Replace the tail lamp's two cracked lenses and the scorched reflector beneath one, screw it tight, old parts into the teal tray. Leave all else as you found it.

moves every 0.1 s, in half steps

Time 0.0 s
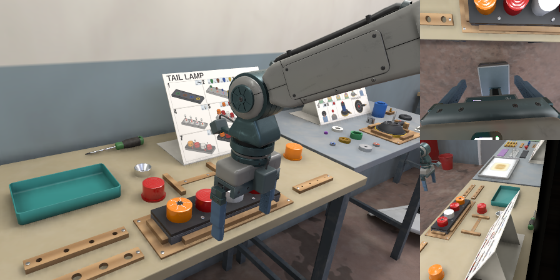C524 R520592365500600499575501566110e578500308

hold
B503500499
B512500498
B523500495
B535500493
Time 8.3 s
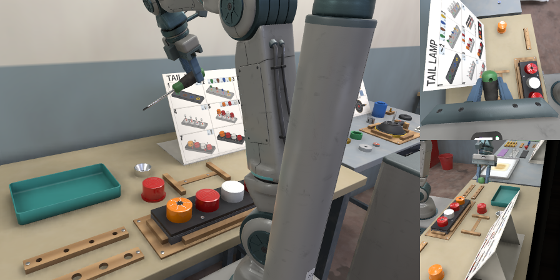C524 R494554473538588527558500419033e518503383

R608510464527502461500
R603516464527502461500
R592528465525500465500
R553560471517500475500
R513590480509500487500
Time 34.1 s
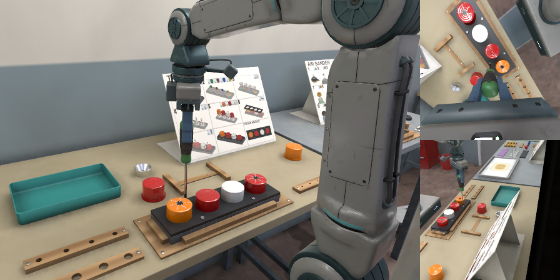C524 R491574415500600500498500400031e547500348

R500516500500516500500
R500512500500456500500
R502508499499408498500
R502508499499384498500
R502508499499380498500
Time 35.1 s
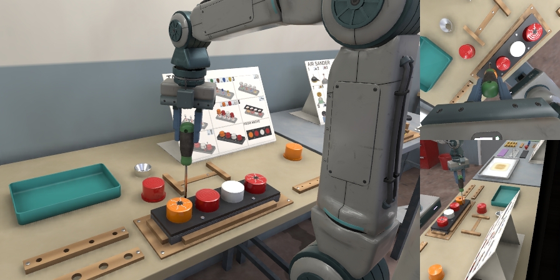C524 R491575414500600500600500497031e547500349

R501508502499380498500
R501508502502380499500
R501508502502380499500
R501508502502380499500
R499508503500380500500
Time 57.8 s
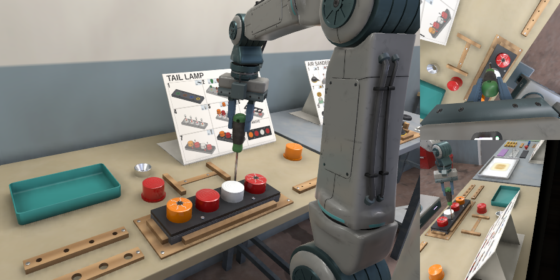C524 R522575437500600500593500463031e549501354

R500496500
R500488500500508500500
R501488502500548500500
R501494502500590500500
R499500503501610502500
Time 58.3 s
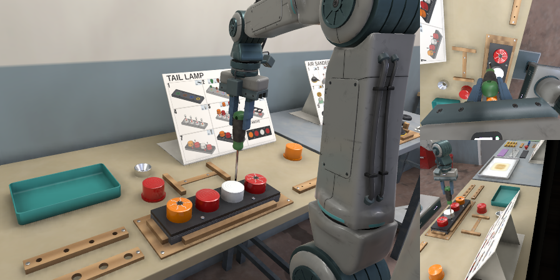C524 R522574437500600500567500426031e549501354

R499500503501612502500
R501500502501614502500
R500500504500614500500
R501500502500614500500
R501500502502606499500
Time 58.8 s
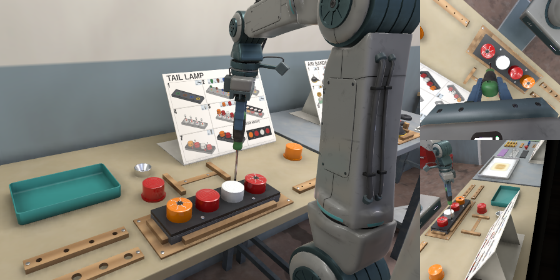C524 R523574438500600500468500405031e548501355

R501508502502566499500
R501516502500516500500
R499512498500456500500
R498508497500408500500
R499508498497384499500
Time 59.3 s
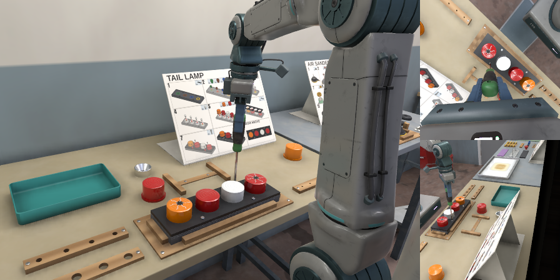C524 R522575437500600501493501400031e548501355

R499506498497380499500
R501506497499380498500
R502506496499380498500
R503506498499380498500
R504506500499380498500
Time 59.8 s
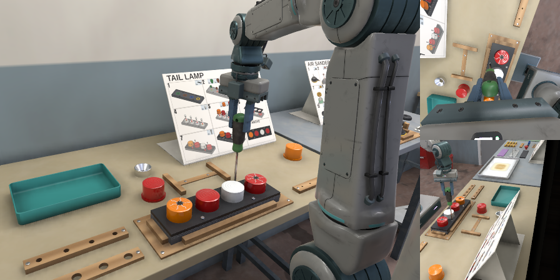C524 R523575437499600500586501449031e549501354

R503506501499380498500
R503506501501380497500
R503506501501380497500
R503506501502380499500
R501506502502380499500
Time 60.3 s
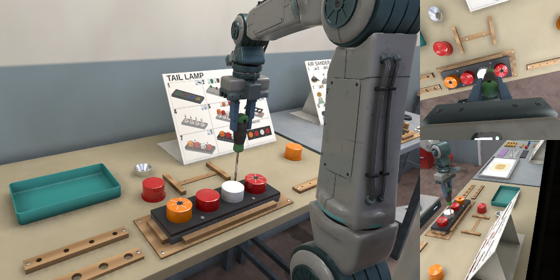C524 R523575436499600500584501554031e549501354

R499506503501380497500
R499506503502380499500
R500506504500380500500
R499506503500380500500
R499506503500380500500
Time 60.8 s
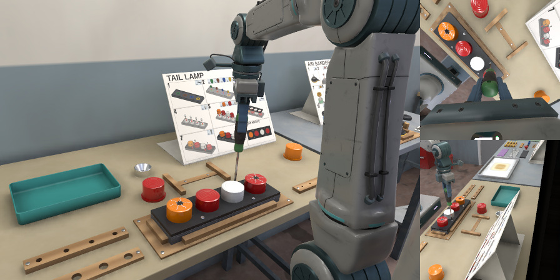C524 R524575437501600499490501599031e549501355

R498506501501380502500
R499506503501380502500
R499506503500380500500
R499506503498388501500
R498506501500428500500
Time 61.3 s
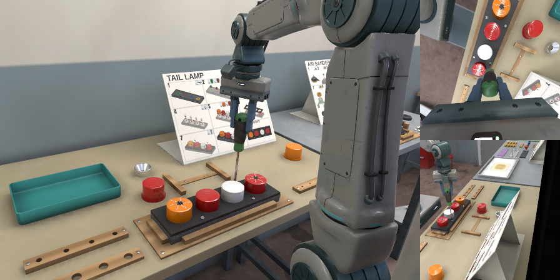C524 R524575438500600500409500542031e549501355

R497506499500472500500
hold
hold
R500496500
R500490500499508503500
R502488499501548502500
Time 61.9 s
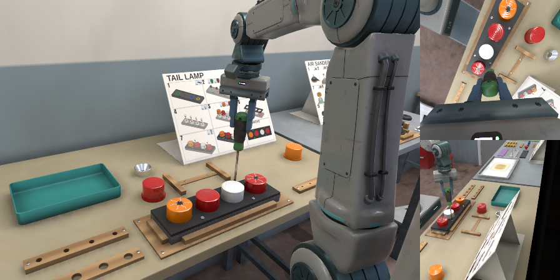C524 R524574438500600500408500539031e549501355

R503494498500592500500
R501498497500614500500
R499500498500618500500
R498500497501616502500
R499500498501616502500
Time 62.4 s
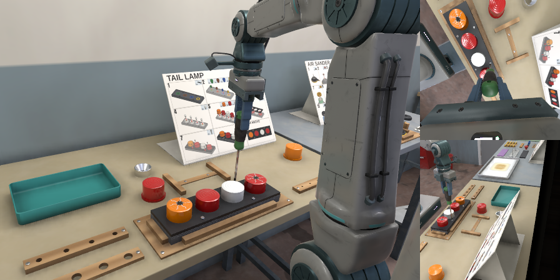C524 R524574437500600500482500598031e549500354

R499500498500618500500
R498500497500618500500
R496500498500618500500
R499500498501618502500
R498500501501618502500
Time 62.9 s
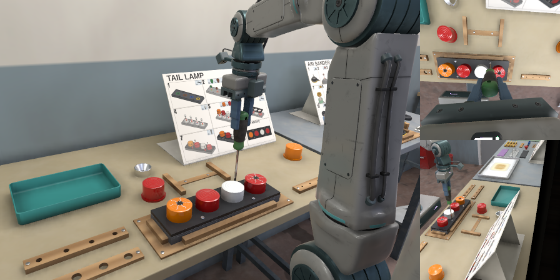C524 R523574436500600500573500569031e549500353

R497500499501618502500
R496500500500618500500
R497500502500618500500
R499500503501618502500
R499500503501616502500
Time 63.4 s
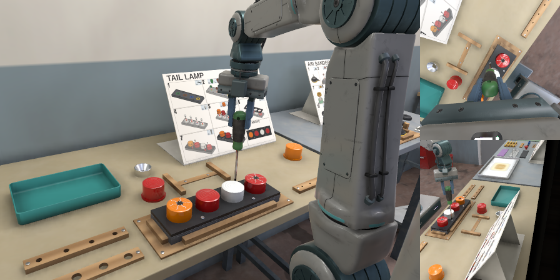C524 R522574437501600500594499466031e549501354

R499500503501616502500
R499500503501618502500
R499498503501618502500
R501498502500618500500
R501500502500618500500
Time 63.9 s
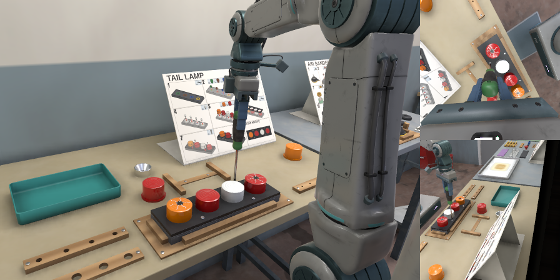C524 R522574437500600500501500400031e548501355

R502502503501610502500
R501508502503568501500
R500516500500516500500
R499512498499456498500
R498508497499408498500
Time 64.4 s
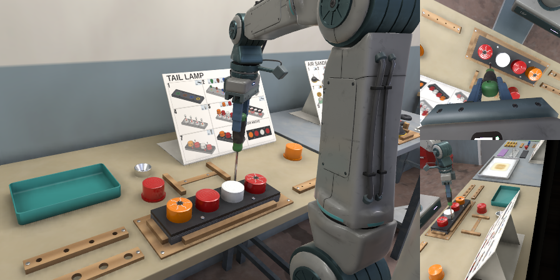C524 R523575438500600500464500407031e548501355

R499508498499386498500
R501508497497380499500
R501508497497380499500
R502508496499380498500
R503508498499380498500
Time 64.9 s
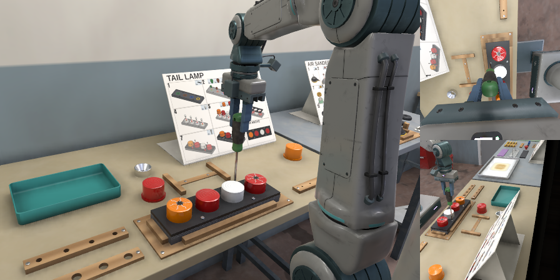C524 R522575437500600500565500424031e549501354

R504508500499380498500
R504508502499380498500
R503508501501380497500
R503508501501380497500
R501508502502380499500
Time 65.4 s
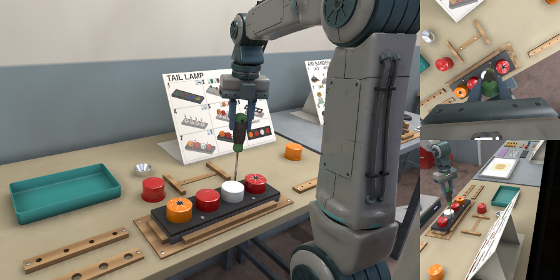C524 R523575436500600500597500524031e549501354

R502508503500380500500
R502508503500380500500
R499508503502380499500
R499508503502380499500
R499508503500380500500
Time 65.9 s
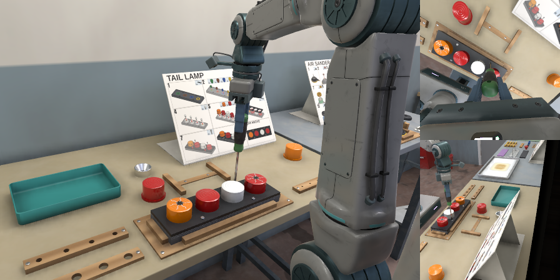C524 R523575437500600500533500594031e549501355

R499506503500380500500
R499506503501380502500
R499506503501380502500
R499506503498380501500
R499506503500388500500
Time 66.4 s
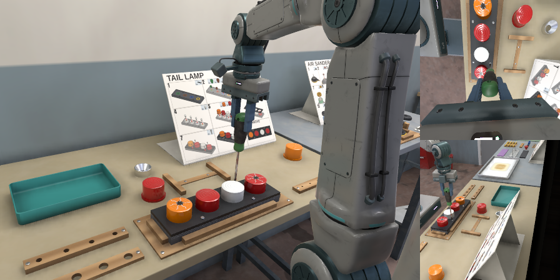C524 R524575437500600500423500564031e549501355

R498506501500430500500
R500506500500474500500
hold
hold
R501498502
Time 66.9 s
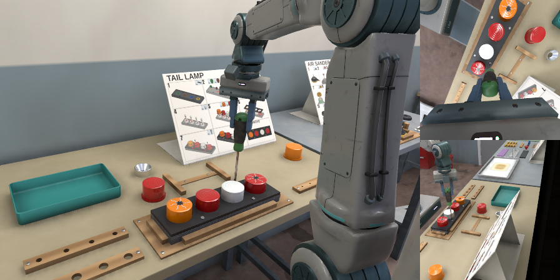C524 R524575438501600500407501538031e549501355

R501490502499506503500
R502488499501548502500
R502494496501592502500
R501500497500612500500
R499500498500618500500
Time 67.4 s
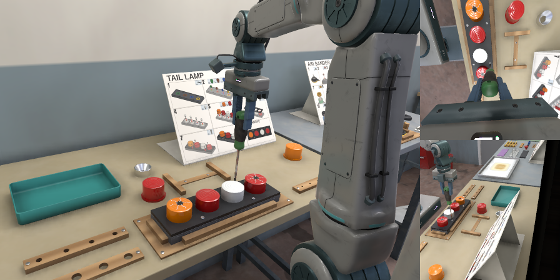C524 R524574437500600500451500587031e550501354

R498500497500618500500
R498500497501618502500
R499500498501618502500
R499500498500618500500
R498500497500616500500
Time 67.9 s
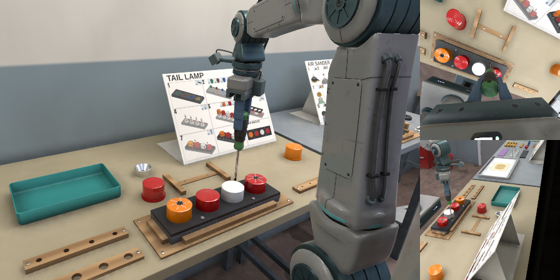C524 R523574437500600500556500583031e549500354

R497500499501616502500
R497500499501618502500
R497500499501618502500
R498500501500618500500
R498500501498618501500
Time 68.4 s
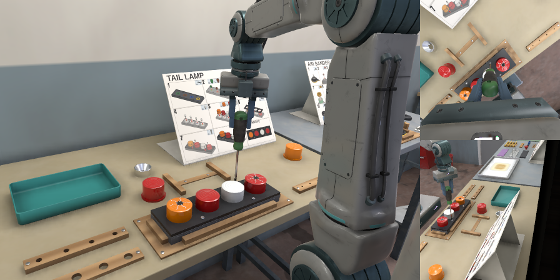C524 R523574436501600500599499487031e549500354

R497500502501618502500
R498500504501618502500
R499498503501618502500
R499500503501618502500
R501500502500618500500
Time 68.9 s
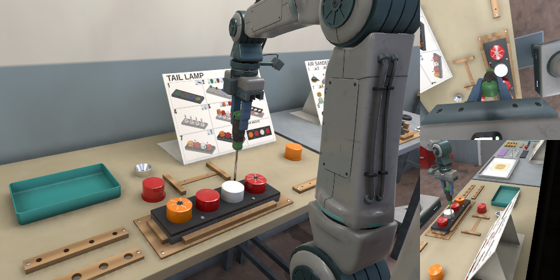C524 R522574437500600500543500410031e549501354

R501500502500618500500
R502500503503618501500
R501500502503608501500
R501506502500568500500
R500516500500518500500
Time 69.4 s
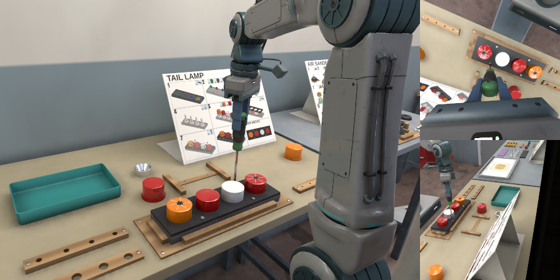C524 R523575438500600500452500412031e548501355

R499512498500456500500
R498508497500406500500
R499508498497384499500
R499508498497380499500
R501508497499380498500
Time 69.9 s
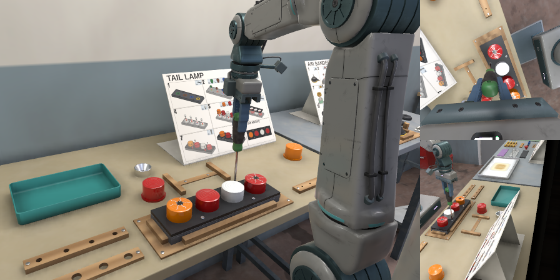C524 R522575437500600500526500404031e549501355

R501508497499380498500
R503508498499380498500
R504508500499380498500
R503508501499380498500
R503508501501380497500
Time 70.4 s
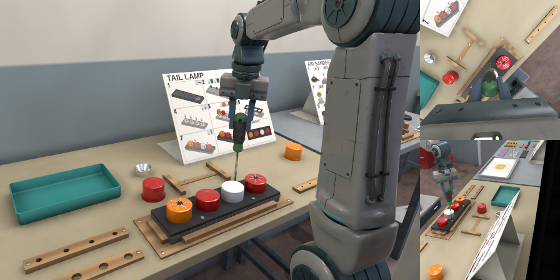C524 R523575437499600500600501491031e549501354

R501508502501380497500
R501508502501380497500
R502508503501380497500
R502508503500380500500
R502508503500380500500
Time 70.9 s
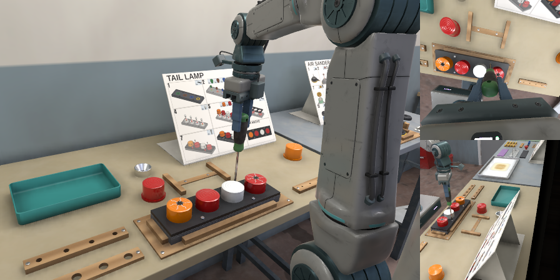C524 R523575437500600499553501585031e549501355

R499508503502380499500
R499508503502380499500
R499508503501380502500
R500508504500380500500
R499508503500380500500
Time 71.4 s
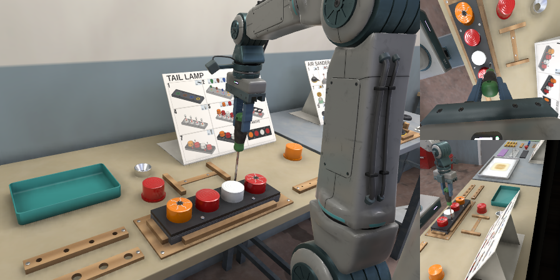C524 R524575437501600500449501586031e549501355

R499508503500380500500
R499508503500386500500
R498508501498428501500
hold
R500508500501494502500
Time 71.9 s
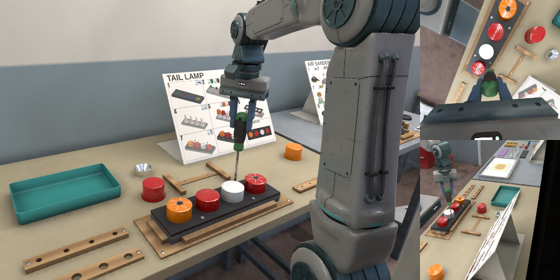C524 R524575438500600500408501538031e549501355

hold
hold
R498498501
R498490501500508500500
R499488498501548502500
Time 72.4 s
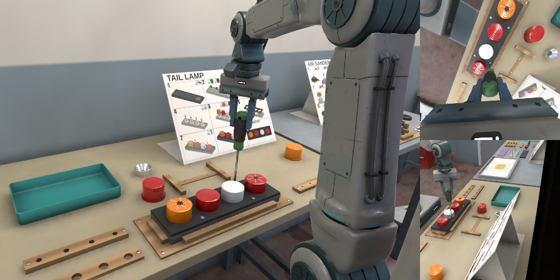C524 R523574438500600500410500544031e549501355

R501494497501592502500
R502500496501612502500
R501502497500616500500
R501500497498618501500
R499500498498618501500
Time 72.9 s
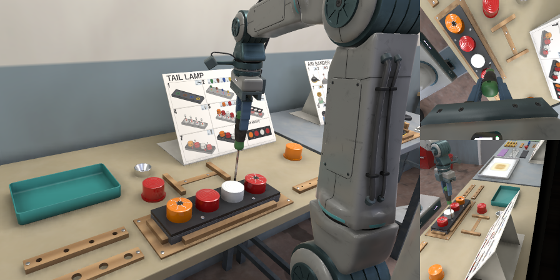C524 R524574437500600500493500600031e550500354

R499500498500618500500
R498500497502618499500
R497500499501618502500
R497500499501618502500
R497500499501618502500
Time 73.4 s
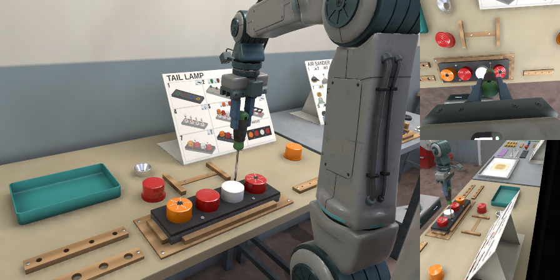C524 R523574436500600500586500551031e549500354

R497500499500616500500
R498498501500618500500
R497500502501618502500
R497500502501618502500
R499500503501618502500
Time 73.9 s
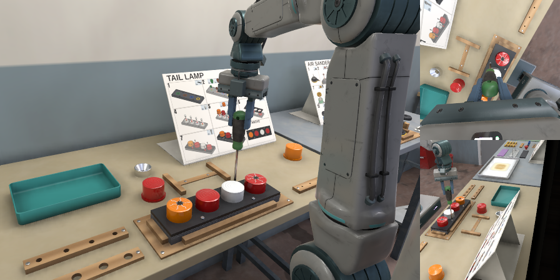C524 R522574437500600500584500446031e549501354

R499500503501618502500
R499500503500618500500
R501498502500618500500
R502500503501616502500
R501498502501616502500
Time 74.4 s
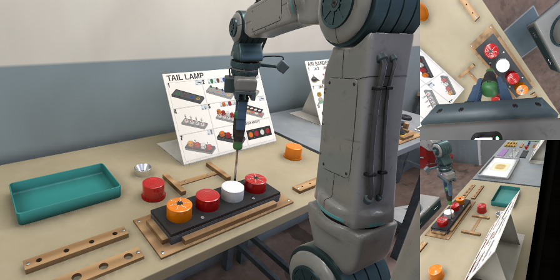C524 R523574437500600500490500400031e549501355

R501500502500610500500
R501510502502570499500
R501516502502518499500
R499512498500454500500
R499508498499406498500
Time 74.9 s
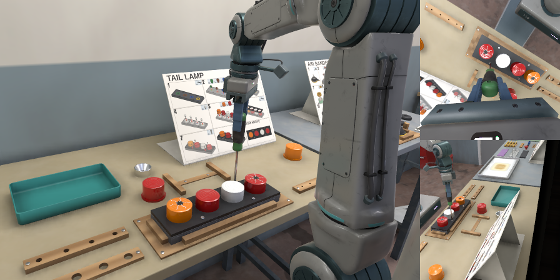C524 R522575438500600501473501404031e548501355

R499508498499386498500
R501508497497382499500
R501508497499380498500
R501508497499380498500
R503508498499380498500
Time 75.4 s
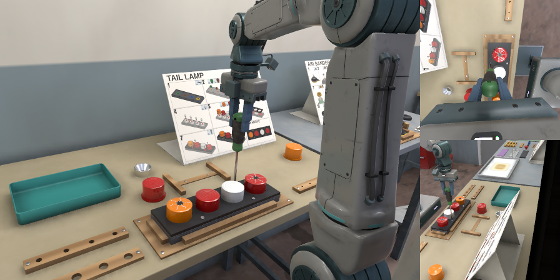C524 R522575437500600500573500431031e549501354

R504508500499380498500
R503508501499380498500
R503508501501380497500
R501508502501380497500
R501508502502380499500
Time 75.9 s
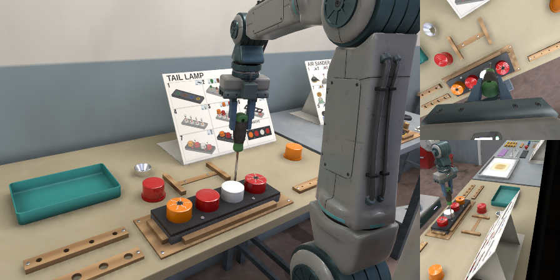C524 R523575436500600500594500534031e549501354

R502508503500380500500
R502508503500378500500
R499508503502378499500
R498508501502380499500
R499508503500380500500
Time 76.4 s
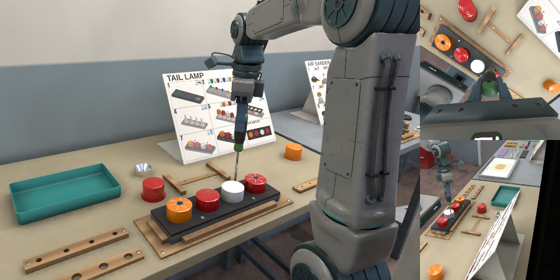C524 R523575437500600500512500599031e549501354

R499508503500380500500
R499508503500380500500
R498508501500380500500
R499508503500380500500
R499508503498388501500
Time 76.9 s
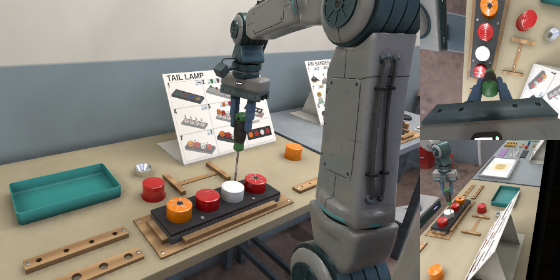C524 R524575437501600500417500556031e549501355

R499508503498428501500
hold
R499508498
hold
R500506500
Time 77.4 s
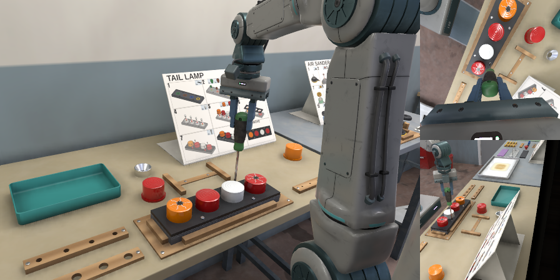C524 R524575437500600500407500538031e549501355

R500498500
R500490500500506500500
R501488497501546502500
R501494497501592502500
R501500497500614500500
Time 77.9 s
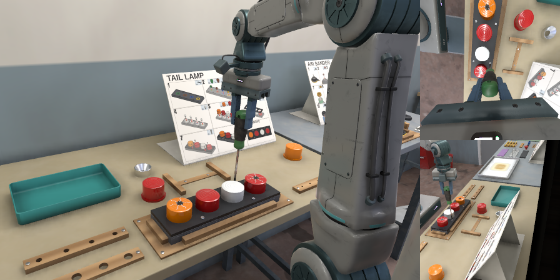C524 R524573437500600500434500575031e550501354

R499500498500618500500
R499500498500618500500
R501500497501616502500
R499500498501616502500
R498500497500618500500
